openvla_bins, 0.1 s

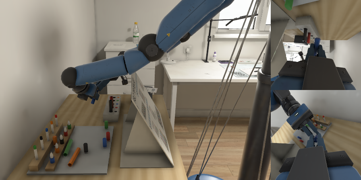R -176 -13 1081, -53 68 -51, -69 0 72, 14. L -191 29 1063, 22 34 91, -93 -20 30, 16. Base. Camera 1345, 1 -94 -35

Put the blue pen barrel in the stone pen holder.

128 128 128 128 128 128 1 127 128 128 128 130 128 93 128 128 128
